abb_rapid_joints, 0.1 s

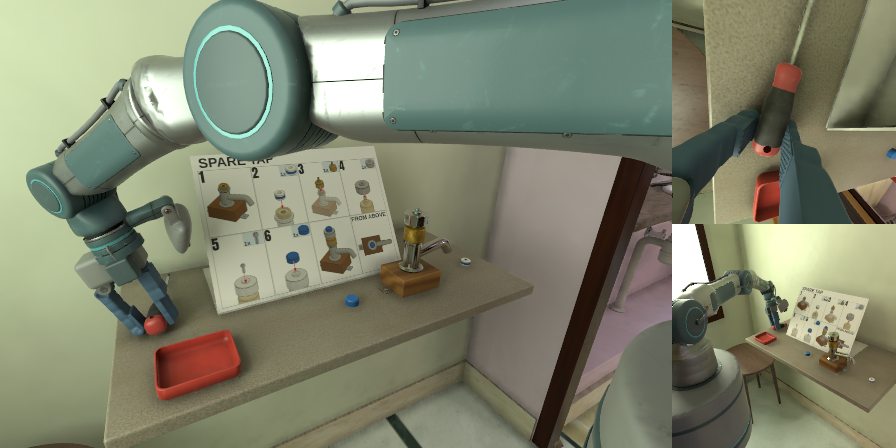R joints -33 84 31 -15 78 -134, 659 335 24, -6 -33 -94, -13 -93 34, 32. Torso joints 262. Base. Camera 98 324 381, 82 -46 -36, -48 -88 2
MoveAbsJ [-32.9,84.4,31.2,-14.5,78.2,-134.0], vmax, fine, tool0;
g_MoveTo 31.8;
Set_torso [261.5];
Set_base [0.0,0.0,0.0];

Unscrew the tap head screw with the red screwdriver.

MoveAbsJ [-32.6,76.4,41.3,-11.7,74.2,-131.9], vmax, fine, tool0;
g_MoveTo 1.5;
Set_base [-0.1,0.1,0.0];
